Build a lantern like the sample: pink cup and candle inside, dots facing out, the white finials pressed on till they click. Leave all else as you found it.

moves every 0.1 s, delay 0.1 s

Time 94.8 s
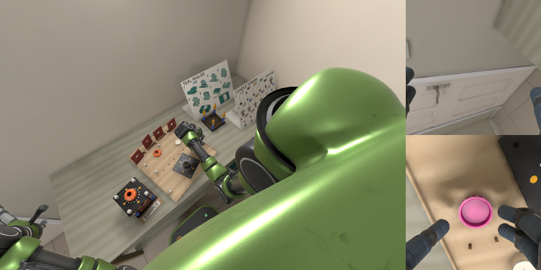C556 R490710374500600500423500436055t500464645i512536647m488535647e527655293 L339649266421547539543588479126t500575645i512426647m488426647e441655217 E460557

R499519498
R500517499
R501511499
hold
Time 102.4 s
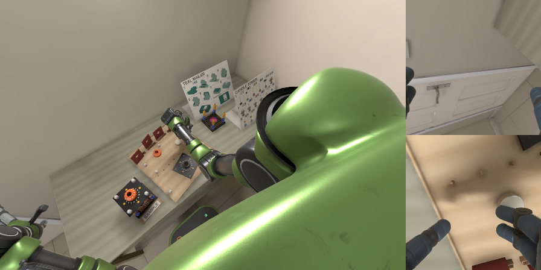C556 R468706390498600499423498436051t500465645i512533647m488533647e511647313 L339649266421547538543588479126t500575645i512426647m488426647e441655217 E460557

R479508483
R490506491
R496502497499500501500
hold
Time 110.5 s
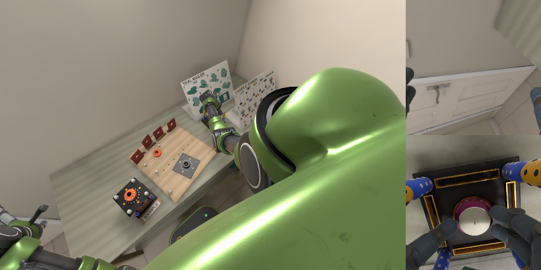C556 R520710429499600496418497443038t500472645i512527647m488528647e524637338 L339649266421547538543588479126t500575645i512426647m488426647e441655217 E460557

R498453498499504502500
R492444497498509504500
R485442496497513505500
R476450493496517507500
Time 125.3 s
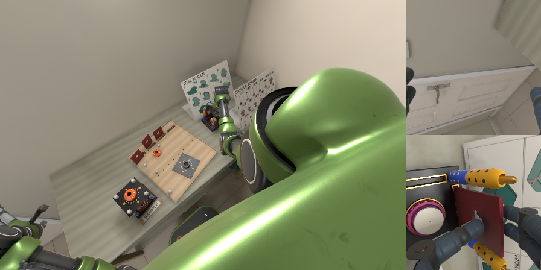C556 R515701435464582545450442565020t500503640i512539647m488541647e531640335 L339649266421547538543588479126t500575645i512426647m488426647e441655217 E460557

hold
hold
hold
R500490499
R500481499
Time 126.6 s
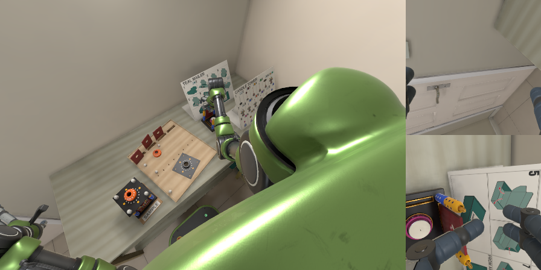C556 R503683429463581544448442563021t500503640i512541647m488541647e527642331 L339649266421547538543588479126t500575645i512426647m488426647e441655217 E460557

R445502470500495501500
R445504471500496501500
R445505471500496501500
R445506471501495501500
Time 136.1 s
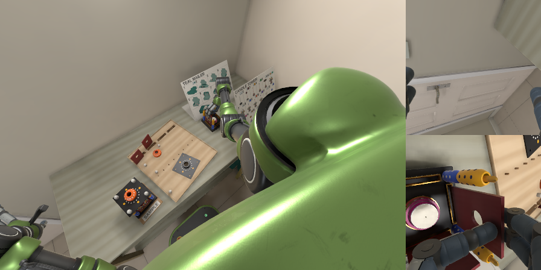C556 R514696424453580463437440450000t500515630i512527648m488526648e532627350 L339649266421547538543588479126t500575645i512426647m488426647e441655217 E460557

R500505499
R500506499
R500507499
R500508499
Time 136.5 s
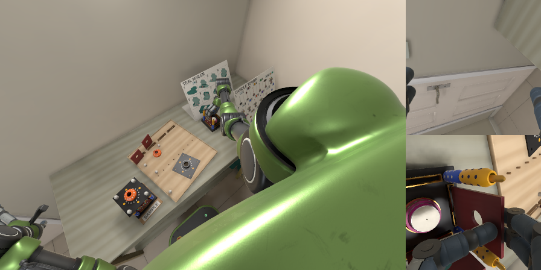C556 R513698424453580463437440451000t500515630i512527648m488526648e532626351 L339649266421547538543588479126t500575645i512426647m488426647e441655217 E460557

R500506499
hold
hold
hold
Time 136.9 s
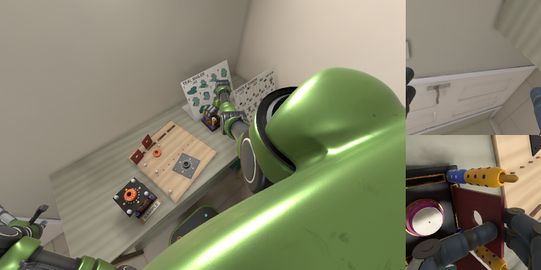C556 R513701424453580462437440451000t500515630i512527648m488526648e532625352 L339649266421547538543588479126t500575645i512426647m488426647e441655217 E460557

Rt500493505i500505500m500505500
Rt500493506i500507501m500507501
Rt500492506i500507501m500507501
Rt500492505i500506500m500506500
Rt500493505
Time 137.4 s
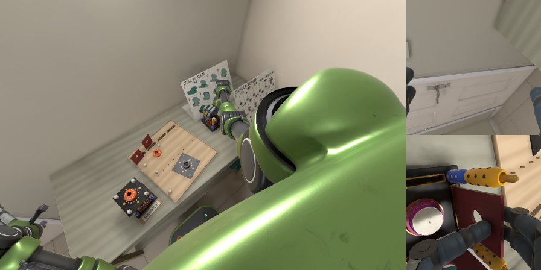C556 R513701424453580463437440451007t500509635i512532648m488532649e532625352 L339649266421547538543588479126t500575645i512426647m488426647e441655217 E460557

Ri500503499m500503499
Rt500498502i500503499m500503499
Ri500503499m500503499
Ri500504499m500504499
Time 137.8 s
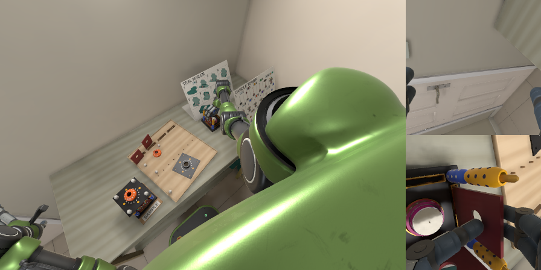C556 R513701424453580463437440451017t500502640i512536647m488536648e532625352 L339649266421547538543588479126t500575645i512426647m488426647e441655217 E460557

Rm500504499
Rt500501500
hold
Ri500501500
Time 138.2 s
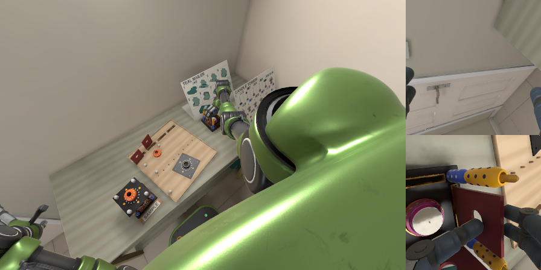C556 R513701424453580463437440451021t500502640i512540647m488540647e532625352 L339649266421547538543588479126t500575645i512426647m488426647e441655217 E460557

hold
hold
R500497498
R500490498
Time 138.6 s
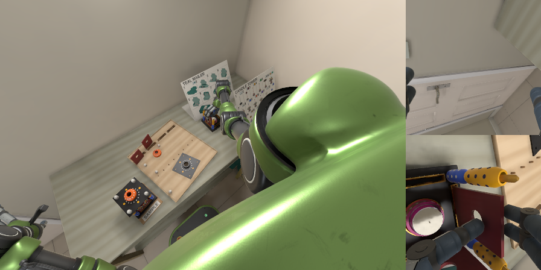C556 R513701424453580463437440451021t500503640i512541647m488541646e532625352 L339649266421547538543588479126t500575645i512426647m488426647e441655217 E460557

R500481498
R500471498
R497467497
R487470492500503500500
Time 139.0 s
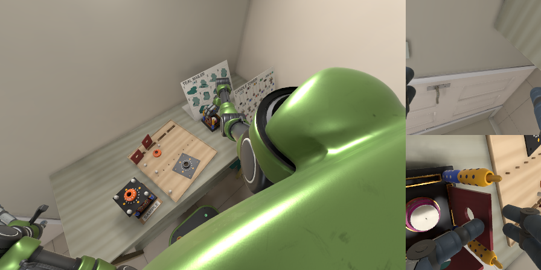C556 R513697423453580463437440451021t500503640i512541647m488541646e532627350 L339649266421547538543588479126t500575645i512426647m488426647e441655217 E460557

R475478486500507500500
R461486479500512500500
R450492474500515500500
R444496471500516501500
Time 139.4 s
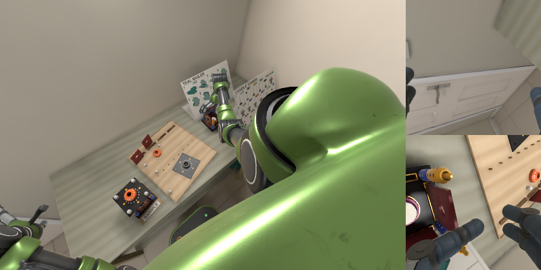C556 R506687420450580467433440455021t500503640i512541647m488541646e529632344 L339649266421547538543588479126t500575645i512426647m488426647e440655217 E460557

R443498470499517501500
R443500470499518501500
R443501470499519501500
R443502470500519501500
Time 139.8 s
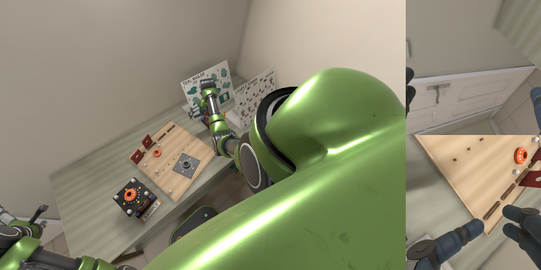C556 R489687412445580476427440468021t500503640i512541647m488541646e523640334 L339649266421547538543588479126t500575645i512426647m488426647e441655217 E460557

R443502470500519500500
R443502470500519500500
R443502470500519501500
R443502470500519501500
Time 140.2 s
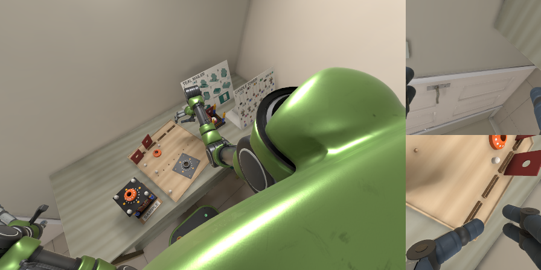C556 R465688401441580492421440488021t500503640i512541647m488541646e518644324 L339649266421547538543588479126t500575645i512426647m488426647e441655217 E460557

R443502470499519501500
R443502470499519501500
R443502471500519501500
R443503471500518500500
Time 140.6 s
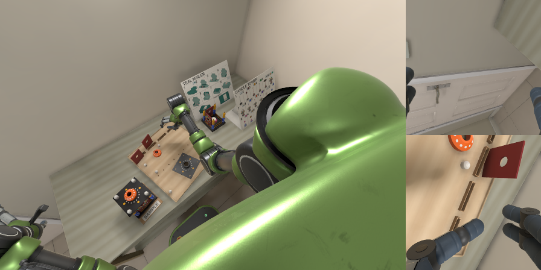C556 R445689391440580505420440507021t500503640i512541647m488541646e512646318 L339649266421547538543588479126t500575645i512426647m488426647e441655217 E460557

R443504471500517500500
R447505473500516501500
R453507475500514501500
R465508481500510501500
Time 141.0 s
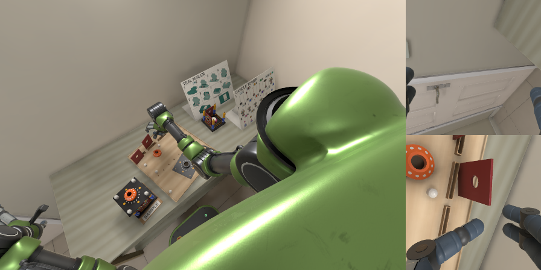C556 R425690381443580518424440524021t500503640i512541647m488541646e504645314 L339649266421547538543588479126t500575645i512426647m488426647e441655217 E460557

R477508488500506501500
R490506494500503500500
hold
hold
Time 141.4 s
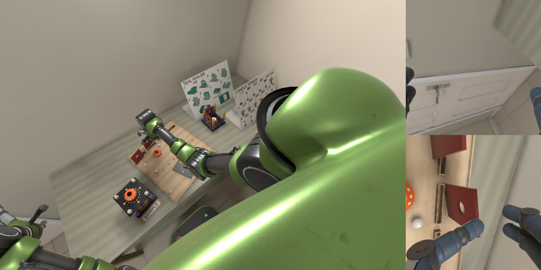C556 R415693376444580524427440531021t500503640i512541647m488541646e499643313 L339649266421547539543588479126t500575645i512426647m488426647e441655217 E460557

hold
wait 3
R502499500
hold
hold
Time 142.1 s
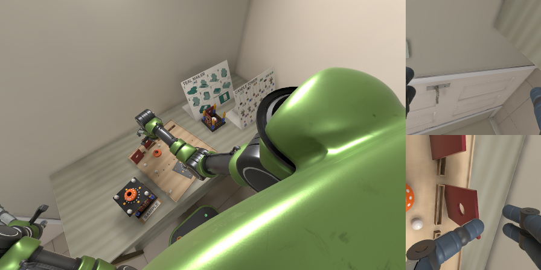C556 R414693376445580524427440531021t500503640i512541647m488541646e499643313 L339649266421547539543588479126t500575645i512426647m488426647e441655217 E460557

R501500500
hold
R500501500
R500507500500501500500
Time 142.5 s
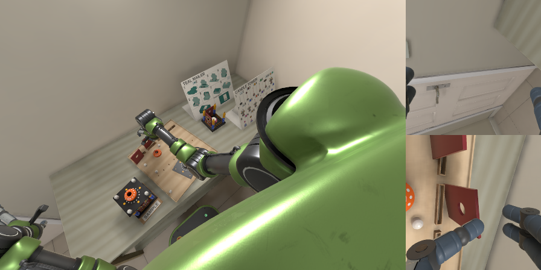C556 R415694376445580524427440531021t500503640i512541647m488541646e499643313 L339649266421547539543588479126t500575645i512426647m488426647e441655217 E460557

R500515499
R500521499
R500522499
R501519500
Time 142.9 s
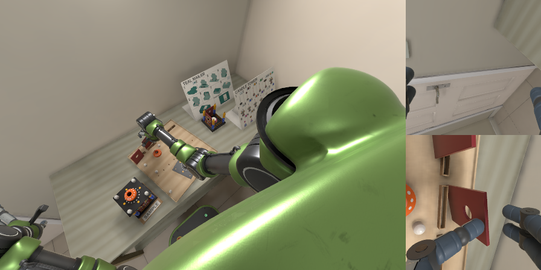C556 R414699376445580524427440532021t500503640i512541647m488541646e499643313 L339649266421547539543588479126t500575645i512426647m488426647e441655217 E460557

R501515499
R501509499
hold
hold
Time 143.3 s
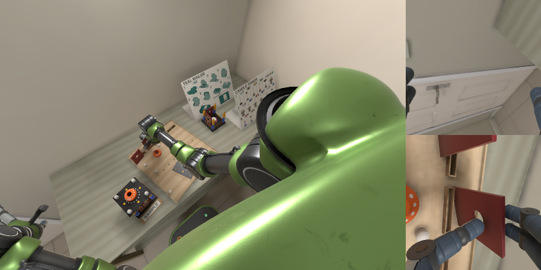C556 R414704376445580524427440532021t500503640i512541647m488541646e499643313 L339649266421547539543588479126t500575645i512426647m488426647e441655217 E460557

hold
R502499500t500506496i500494500m500494500
Rt500508495i500496501m500496501
Rt500508495i500496501m500496501
Rt500507495i500496501m500496501
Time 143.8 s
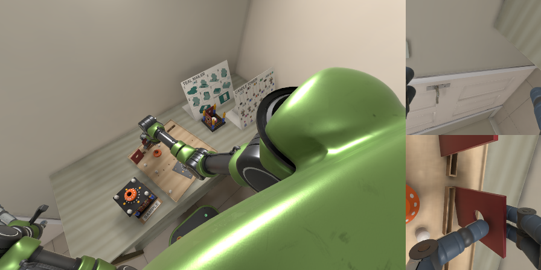C556 R414704376445580524427440532011t500509636i512537647m488537647e499643313 L339649266421547539543588479126t500575645i512426647m488426647e441655217 E460557

Rt500505496i500495500m500495500
Rt500503496i500494500m500495500
Rt500502497i500494500m500495500
Ri500495500m500495500
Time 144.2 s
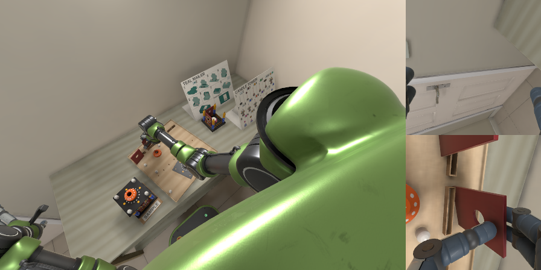C556 R414704376445580524427440532000t500515631i512532648m488532647e499643313 L339649266421547539543588479126t500575645i512426647m488426647e441655217 E460557

Ri500495500m500495500
Ri500495500m500495500
Ri500495500m500495500
Ri500494499m500495499
Rt500501499
R501498500t500502498
R501491500
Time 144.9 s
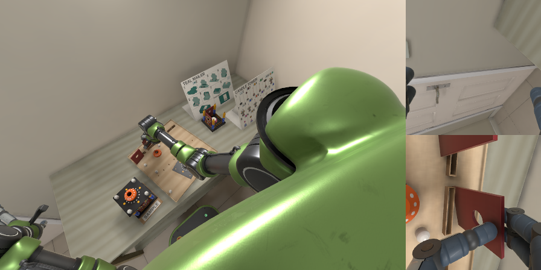C556 R414704376445580524427440532000t500515630i512527648m488527648e499643313 L339649266421547539543588479126t500575645i512426647m488426647e441655217 E460557

R502482500500501500500t500503498
R510475504500505500500
R522473508500510500500
R536473514500517500500
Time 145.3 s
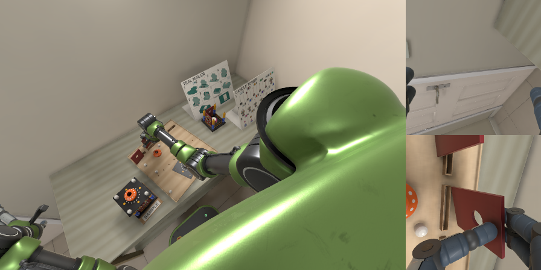C556 R415699377445580525427440533000t500515630i512527648m488527647e499643313 L339649266421547539543588479126t500575645i512426647m488426647e441655217 E460557

R547475518500522501500
R553478522500526501500
R556481523501527501500
R556483523502528502500
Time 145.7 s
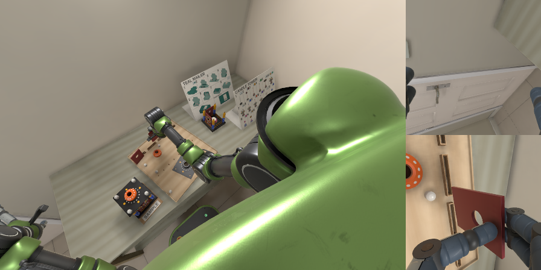C556 R430691383452580538438439550000t500515630i512527648m488527647e507647311 L339649266421547539543588479126t500575645i512426647m488426647e441655217 E460557

R556484522502529502500
R556484522503530503500
R557485522503531504500
R557485523504532504500
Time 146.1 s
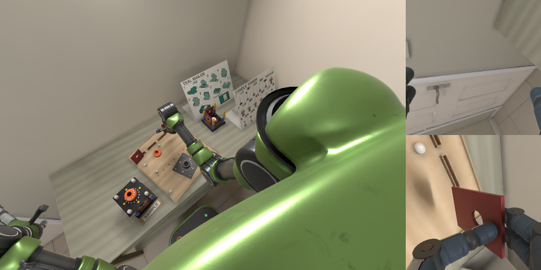C556 R450685392467578554460437567000t500515630i512527648m488527647e515650308 L339649266421547539543588479126t500575645i512426647m488426647e441655217 E460557

R556485524504532504500
R556485525503532503500
R555484526503532503500
R555484526502532503500
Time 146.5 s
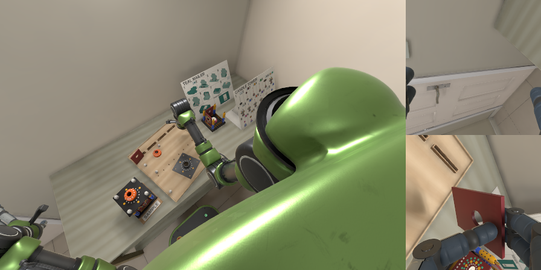C556 R467680399484574565487433573000t500515630i512527648m488527647e520651307 L339649266421547539543588479126t500575645i512426647m488426647e441655217 E460557

R554484527502532503500
R554483528502531503500
R554483529501530503500
R553484530500530503500
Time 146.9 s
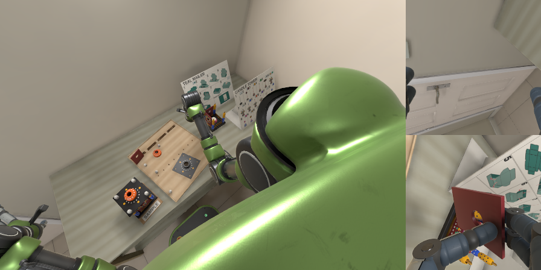C556 R490674410510572568522431569000t500515630i512527648m488527647e522650311 L339649266421547539543588479126t500575645i512426647m488426647e441655217 E460557

R553484530500529502500
R553487531500528502500
R553489531499527502500
R550495531497524501500
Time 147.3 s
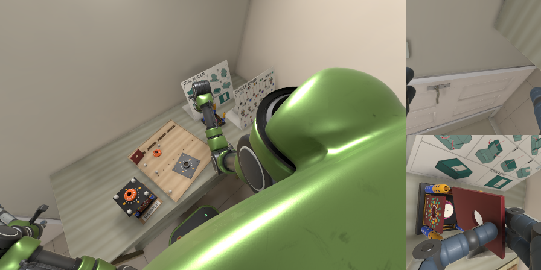C556 R509669421531573561547433557000t500515630i512527648m488527647e524647320 L339649266421547539543588479126t500575645i512426647m488426647e441655217 E460557

R544502528495521501500
R531513521494515500500
R517523514494509500500
R507534508494504500500
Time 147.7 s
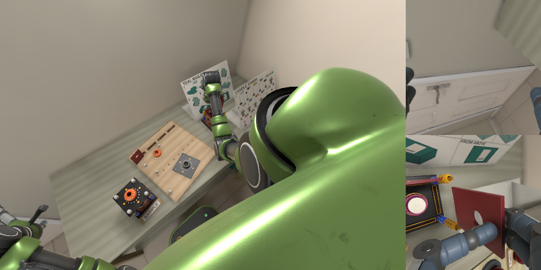C556 R524669430544576548561436546000t500515630i512527648m488527647e526641332 L339649266421547539543588479126t500575645i512426647m488426647e441655217 E460557

R502542504494501500500
R500547502495500500500
R500548501496499500500
R500540500497500500500
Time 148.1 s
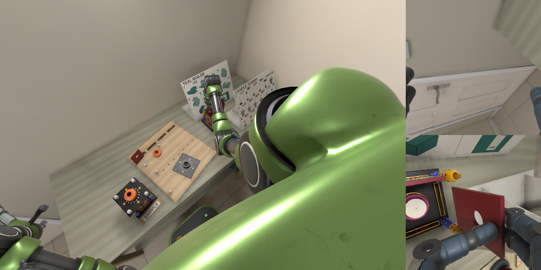C556 R527684434546580539564440548000t500515630i512527648m488527647e526639336 L339649266421547539543588479126t500575645i512426647m488426647e441655217 E460557

R500528500
R500514500
hold
R500500499
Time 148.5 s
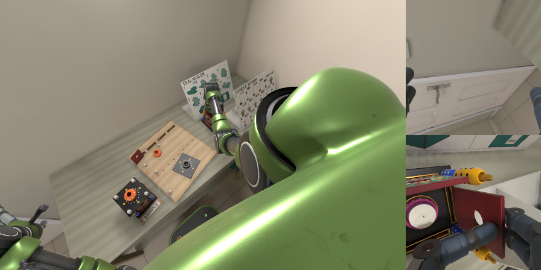C556 R527696434547581536564441549000t500515630i512527648m488527647e526638337 L339649266421547538543588479126t500575645i512426647m488426647e441655217 E460557

hold
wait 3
R499499498
hold
hold
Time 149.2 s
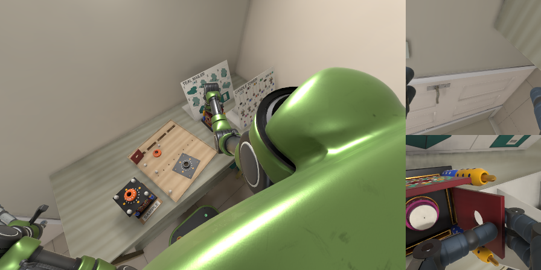C556 R526696434547581537564441549000t500515630i512527648m488527647e526638337 L339649266421547538543588479126t500575645i512426647m488426647e441655217 E460557

hold
R500501499500499500500
R500504499501499501500
R500507499
R501509499
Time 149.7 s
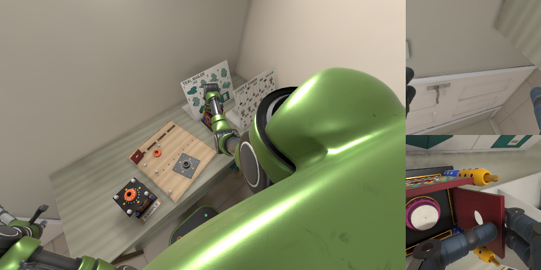C556 R526697434546581537563441550000t500515630i512527648m488527647e526638337 L339649266421547538543588479126t500575645i512426647m488426647e441655217 E460557

R501509499
R500509498
R500506499
hold
